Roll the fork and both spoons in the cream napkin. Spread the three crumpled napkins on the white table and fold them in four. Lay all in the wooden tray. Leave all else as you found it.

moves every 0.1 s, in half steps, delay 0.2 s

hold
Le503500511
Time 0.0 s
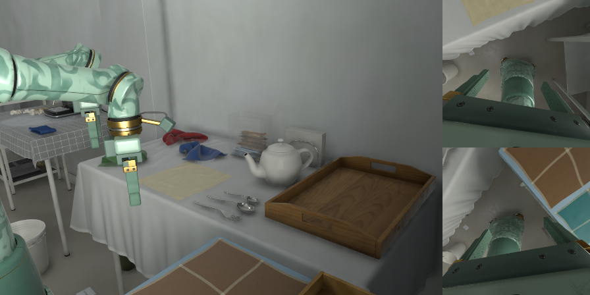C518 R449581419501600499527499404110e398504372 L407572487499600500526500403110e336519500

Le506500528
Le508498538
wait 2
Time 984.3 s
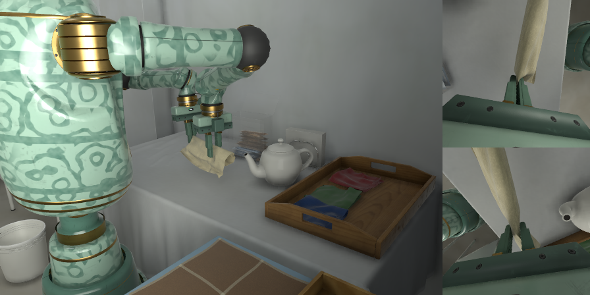C518 R489593507500600500588500547017e512512444 L468594544505599490412499453003e404539588

B500500498
B500500498
B500500495
B500500492
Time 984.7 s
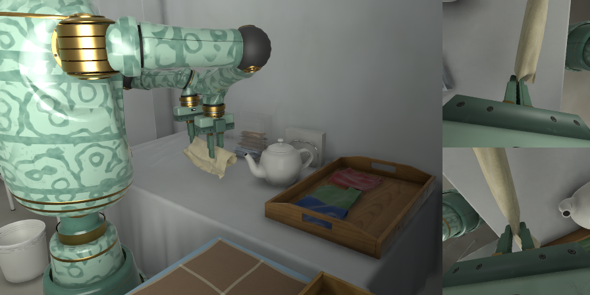C518 R490593506499600500589500546017e512512442 L469595543504599490411499454003e406539588

B500499489
B500499487
B501499485
B501499484
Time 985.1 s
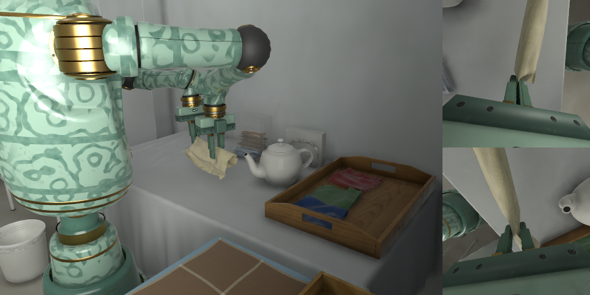C518 R491593504500600500590500544017e511512440 L471594542504599490410499456003e409539588

B500499484
B500499484
B501499485
B501499487
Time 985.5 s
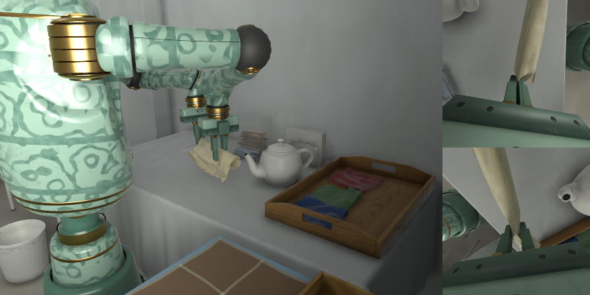C518 R493593499499600500592500540017e511512434 L475595538504599490408499460003e415539587

B500500490
B500500493
hold
hold
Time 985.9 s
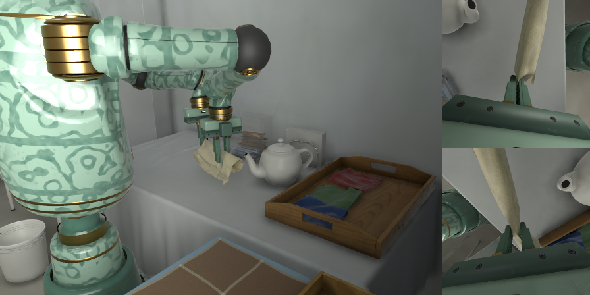C518 R495593495499600501593500536017e510512430 L479595535503599490407499464003e421539586

hold
hold
hold
hold
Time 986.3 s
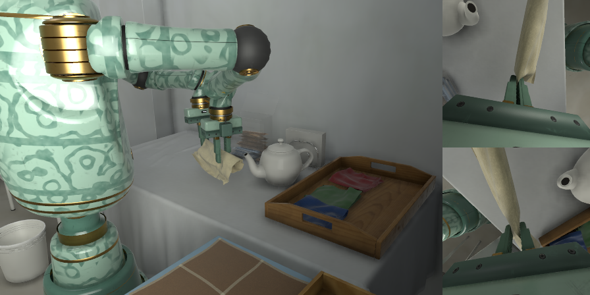C518 R495593494500600500593500536017e510512429 L479594534503599490407499464003e421539586

hold
hold
R504498496500498500500 L503498494
R510498490 L505498489499498499500
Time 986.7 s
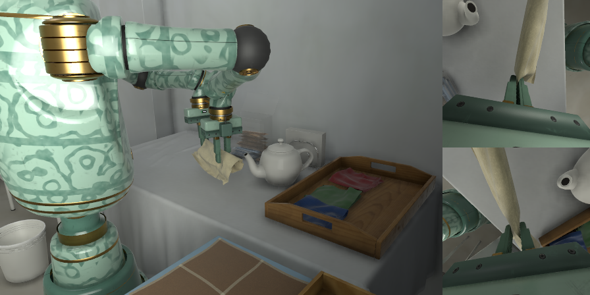C518 R495593494500600500593500536017e510512429 L479594534503599490407499464003e421539586

R517496483500494500500 L509496479499494499500
R524494478500492500500 L514494471500492497500
R531494474500490500500 L518494467500490497500
R535494470499490499500 L520492461498490496500
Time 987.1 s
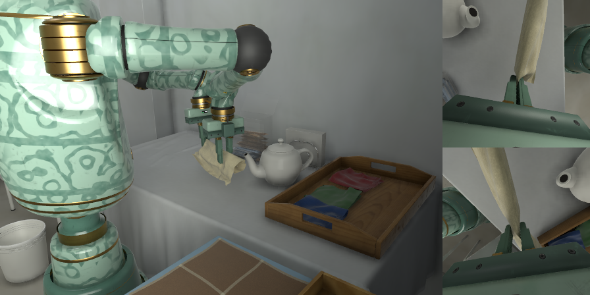C518 R497593493500600500593500538017e510511427 L480594532504599489407499462003e423540585

R537494467499490499500 L523492458497490497500
R539492465500490500500 L525492457497490497500
R539494465500488500500 L525494457497488494500
R537494467500488497500 L525494460497488494500
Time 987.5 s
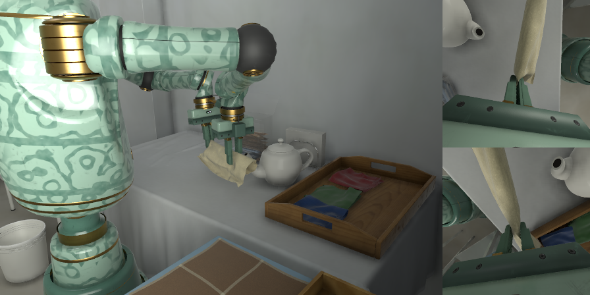C518 R504592486500600500590500545017e512511420 L485593524507599489410501456003e429541581

R536494471500490497500 L523492461497490494500
R535494472500492500500 L525492463498492496500
R536494471500492500500 L525494463497492497500
R536494471501492499500 L523494464496490496500
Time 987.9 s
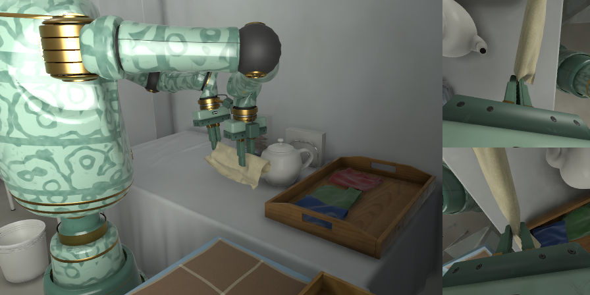C518 R513591480501600500586499552017e512511412 L490592516511599488414503448003e435542576

R536494471501490499500 L525494463497490494500
R536494471501490499497 L527494463497492494500
R538494472501492499509 L529494464497492494500
R539496474501492499497 L530494465497492494500
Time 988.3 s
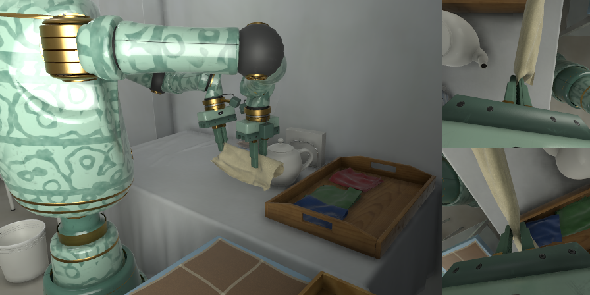C518 R521590473501600501582499557016e512511406 L496591508514598487418504443003e441542570

R539496474501492496500 L529496464497492494500
R538496472501492496500 L530496465497492494500e519508466
R539496474501494499500 L532496467497492494500e520508464
R542496474501494499500 L535496470498494493500e520504464
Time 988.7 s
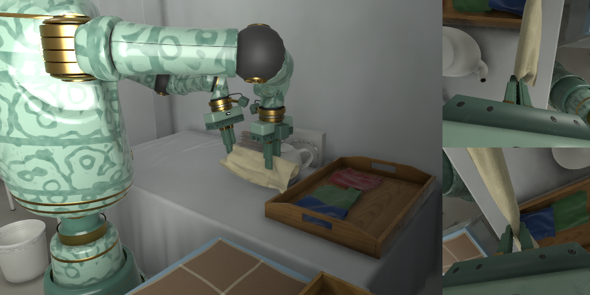C518 R529589468502600502578497562015e512512400 L502590500518597486422506438003e446543564

R545496474503494497496 L538496469498494493500e522502466
R546496475503494497509 L540496469498494493500
R546498475503494497500 L542496471498494493500
R548496476503494494500 L543496472498494493500
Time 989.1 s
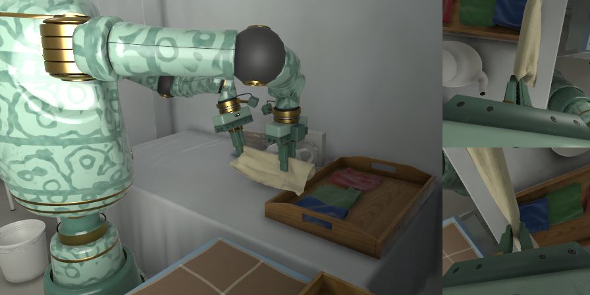C518 R538589462504600504576495565014e511513396 L510590493523596486425508434003e451544556

R546496478503494494500 L543496472498494493500
R545498479503494497500 L542496474498494490500
R545498482503496497500 L540498475500496492500
R545496482504496496500 L539498477498496493500
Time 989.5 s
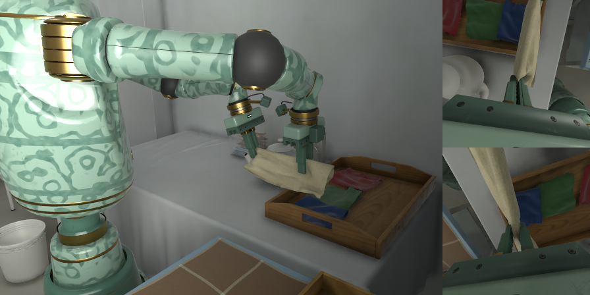C518 R548588457506600506572492568015e511514394 L519589487527595486429510431003e455543548

R541498484 L535498481498496493500
R535498487501498496500 L532498484498496493500
R532498489501498496500 L531498485500498494500
R532498489503498497500 L531496488501498493500
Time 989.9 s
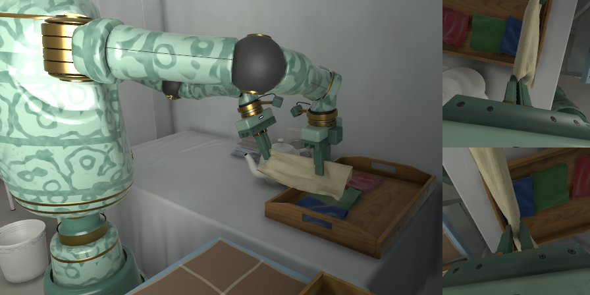C518 R558588453507599508570489570015e511516394 L528589482532594486431513428003e458542540

R534498491504498496500 L532498487
R532498492 L531498488500498494500
R532498492503500497500 L531498491500498494500
R531498494503500497500 L531498494501498493500
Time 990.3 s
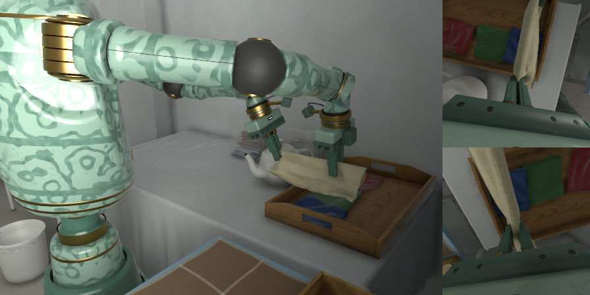C518 R565588451510599510569486571015e511517395 L535589479536592487433516428003e461540534

R528498494501498496500e502498516 L528498494
R527498495501498496500 L525498494500500494500
R524496495503500497500 L521496495500500494500
R517498497503500497500 L518498498
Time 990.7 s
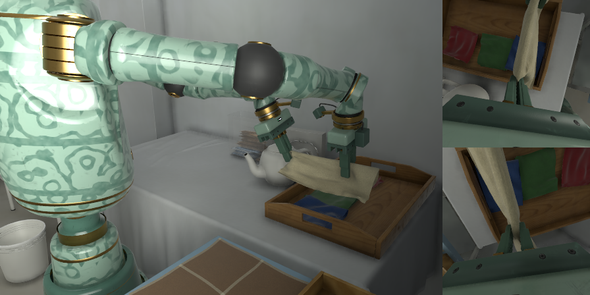C518 R572588449511599512568484571015e511518399 L542589477539591488434518427003e462538528

R513498498 L514498497500498497500
R507498498 L507498498
L503498500
R500498500
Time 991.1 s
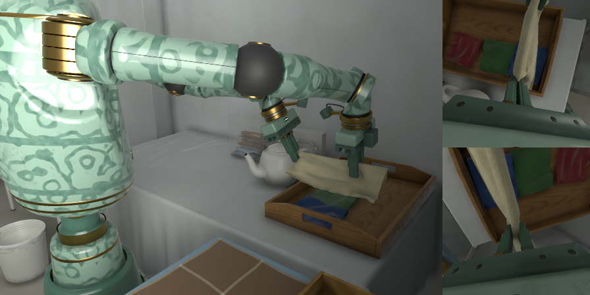C518 R577588448513598514568481571015e511519401 L546589476542590488435520427003e463536524

hold
L499498499
hold
hold
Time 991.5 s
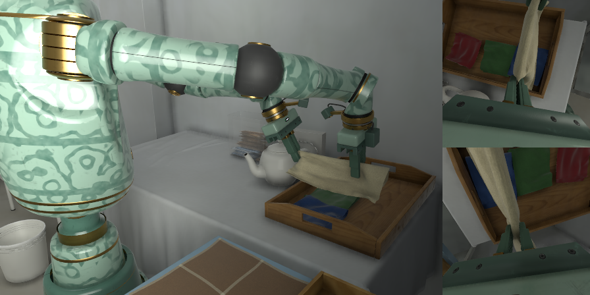C518 R577588448513598514568481571015e511519402 L546589476542590488435520426003e463536524

L497498500
hold
L497498500
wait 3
R497504500e498514496 L500504500e499512499
R497520500e498546493 L500518500e497538494
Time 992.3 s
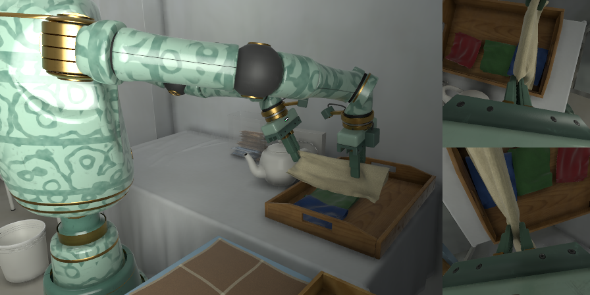C518 R577588448513598514568481571015e511519402 L546589476542590488435520426003e463536524

R499538499e500576492 L499538501e496564493
R500550500e498588493 L500550500e496576490
R500550500500500500500e500582494 L500550500e496572490
R499544501e501574496 L497544500e497568492
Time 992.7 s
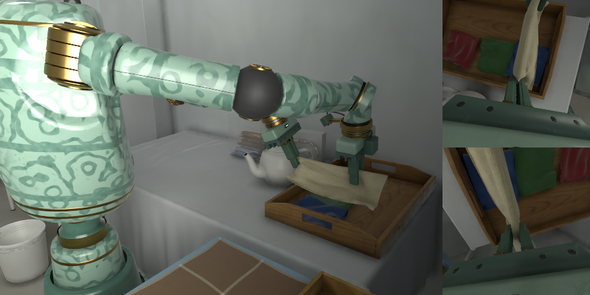C518 R577594448513598514568481571015e511528401 L546595476542590488435520426003e463544523

R500534500e501566493 L497534500e497566492
R500518500e503558489 L500520500e498562490
Re501538493 L500506500e498538490
R497496500 Le498512493
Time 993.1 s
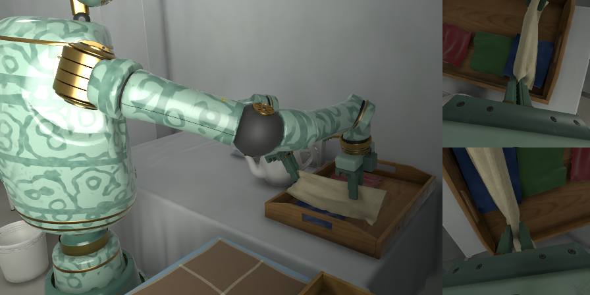C518 R577603448513598513568481571015e511544400 L546604476542590487435520426003e462559521

hold
hold
hold
R500500500
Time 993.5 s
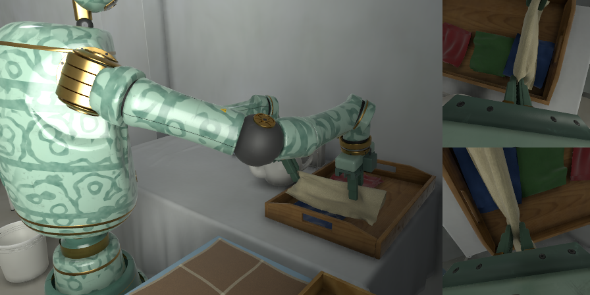C518 R577603448513598513568481571015e511548399 L546604476542590488435520426003e461563520

hold
hold
hold
R503498506501500499500 L503498506501500499500
R507498510503500497500 L507498510503500497500
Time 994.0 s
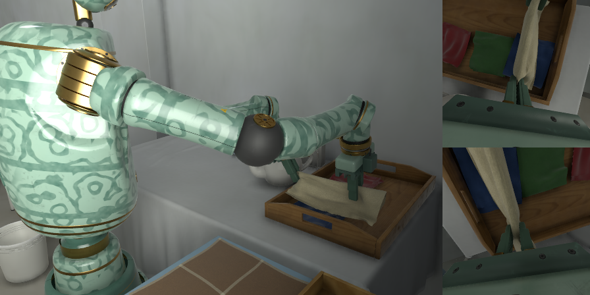C518 R577603448513598513568481571015e511548399 L546604476542590488435520426003e461563520

R513498518504498496500 L513498518504498496500
R519500524506498494500 L519498524506498494500
R522498526507500493500 L523498528507498493500
R523498531508500491500 L525498529507498493500
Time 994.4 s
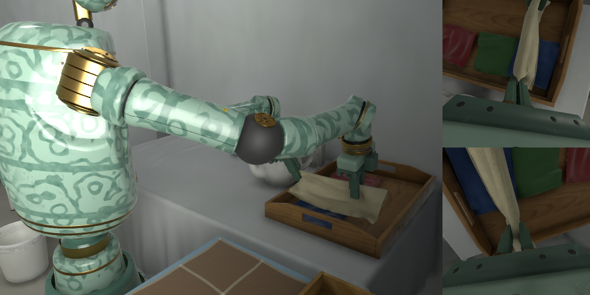C518 R579603451515598516567478571015e511548401 L548604479544589490436523426003e462563520

R522498529508500491500 L522498529507498493500
R520500525507500493500 L519500526507498493500
R516500521506500494500 L516498521506498494500
R510500513506500494500 L510500513504498496500
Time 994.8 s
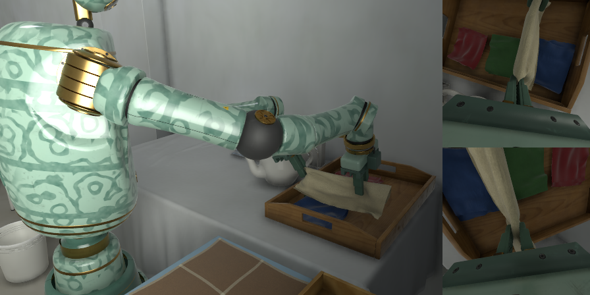C518 R584603457520596521566471569015e512548407 L553604485548587495439530427003e463561522

R504502507 L506504506
R500508500503500497500 L501510501503500497500
R497514500 L499514499
R499518499501500499500 L497518500501500499500
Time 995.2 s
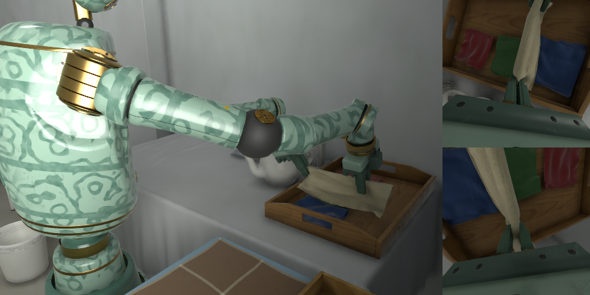C518 R587604460523594525565467568015e512548409 L556605488551586498440533427003e464560522

R499516501 L499516501
R499512501 L499512501
hold
R499500499 L499500499
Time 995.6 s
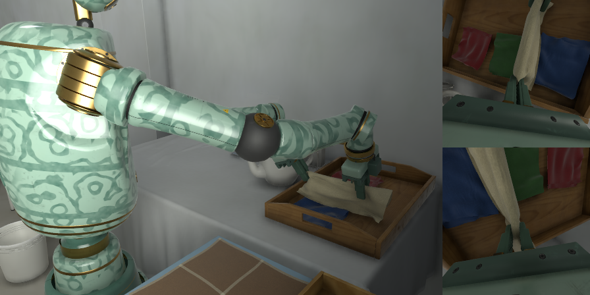C518 R587608460523594525565466568015e511550409 L556608488551586499440535428003e463561521

hold
hold
hold
R497498497 L499498499
R496500496 L496500496
